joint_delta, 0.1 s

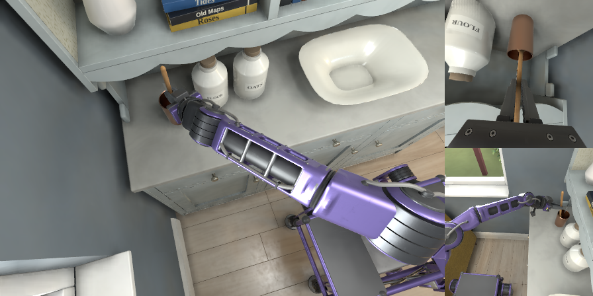R joints 12 66 -53 54 9 25 45, 646 -557 199, 28 -82 -50, 94 33 -1, 10. Torso joints 96. Camera 592 -130 743, -6 -38 -92, -96 27 -5

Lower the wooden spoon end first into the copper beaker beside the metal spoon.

R502509502503502491504490
